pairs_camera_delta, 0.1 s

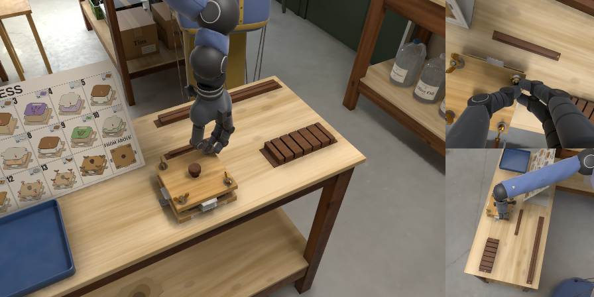R -28 -9 970, 1 66 75, 75 -50 44, 0, tips 0 -8 175, 15 8 177, -15 4 176. Base. Camera 1626, 0 -71 -70

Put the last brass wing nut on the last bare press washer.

position x=-1 y=+1 z=-1 rotation rx=+0.1 ry=+5.4 rz=+5.3 thumb thumb_x=+0 thumb_y=+6 thumb_z=-3 index index_x=+0 index_y=-7 index_z=-3 middle middle_x=+0 middle_y=-4 middle_z=-2 | base forward=+0 left=+0 turn_left=+0.0
